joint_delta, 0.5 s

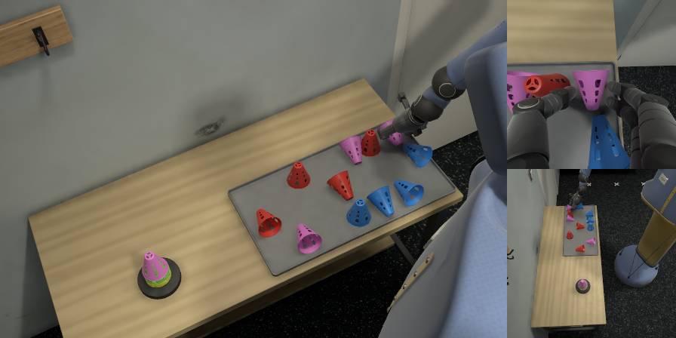R joints 69 85 -126 106 -12 -34 -141, 497 -721 58, 39 -24 -89, -56 -83 -2, 52, tips 0 -38 177, 15 36 178, -15 37 178. Torso joints 893. Base. Camera 55 487 1570, 39 -45 -80, -82 -57 -8

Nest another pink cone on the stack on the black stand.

R478478494479529502503501t500500500i500500500m500500500 B500500500
